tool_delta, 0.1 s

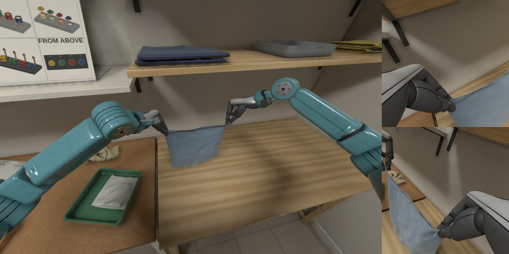R 162 320 443, -33 94 -12, -58 -10 81, 0, tips 9 45 124, 17 51 126, 6 45 63. L -99 321 383, 41 89 20, 13 16 -98, 0, tips 15 -40 126, 16 -54 126, 6 -45 63. Base. Head -12 38. Camera 631, 0 62 79, 100 0 0

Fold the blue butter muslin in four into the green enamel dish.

R503477516495500501500t509530486i507468482m500500500 L497526511502500500500t504465483i507534482m500500500 E499500
